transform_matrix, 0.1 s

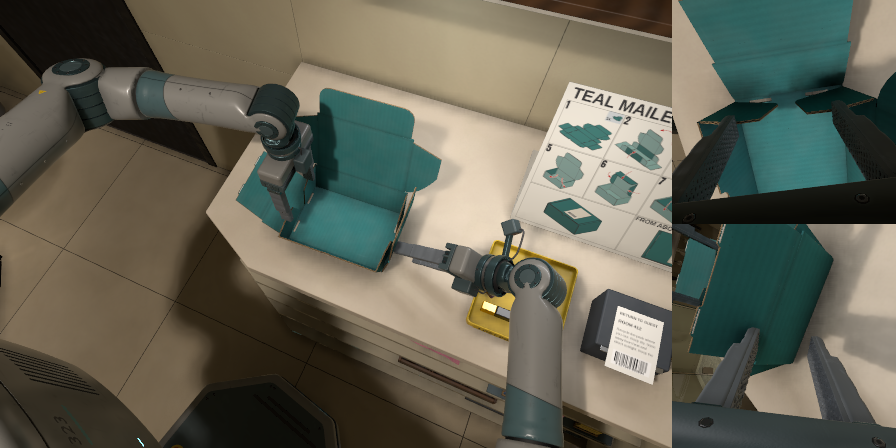R 612 -129 69, -5 83 -55, 35 -50 -79, 50. L 580 132 87, -2 -1 -100, 97 24 -2, 96. Base. Camera 282 -291 934, 31 33 -89, 61 -79 -9
right matrix: 0.936 0.347 -0.055 0.612 0.235 -0.503 0.832 -0.129 0.262 -0.792 -0.552 0.069; gripper: 0.050
left matrix: -0.242 0.970 -0.021 0.580 0.970 0.242 -0.009 0.132 -0.004 -0.022 -1.000 0.087; gripper: 0.096
base: 0.000 0.000 0.000

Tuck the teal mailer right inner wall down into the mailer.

right matrix: 0.937 0.346 -0.055 0.613 0.235 -0.503 0.831 -0.129 0.259 -0.792 -0.553 0.068; gripper: 0.051
left matrix: -0.241 0.970 -0.002 0.585 0.970 0.241 0.004 0.135 0.004 -0.001 -1.000 0.065; gripper: 0.069
